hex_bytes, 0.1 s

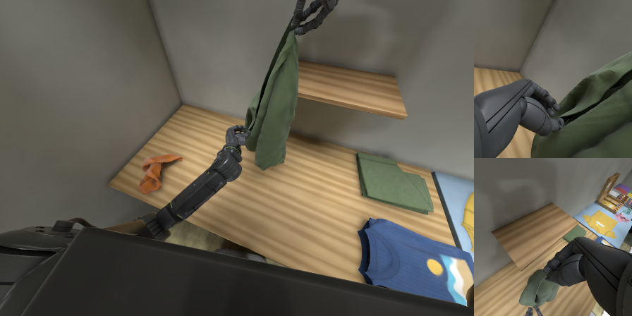R 131 111 431, -29 86 42, 95 31 1, 0, tips 9 34 105, 19 41 105, 4 48 106, -11 39 102, -24 40 92. L 33 441 435, 71 28 65, 67 0 -74, 11, tips 13 -25 104, 17 -50 105, 4 -48 105, -11 -44 103, -24 -47 92. Base. Head 10 55. Camera 743, 0 82 57, 100 0 0

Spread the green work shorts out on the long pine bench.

7FF8047FD800800800FFF80080080080080080080080080080080080080080080080080F7FF800800800F478017EE80080080F80080081480180081780180C813800800800800800800
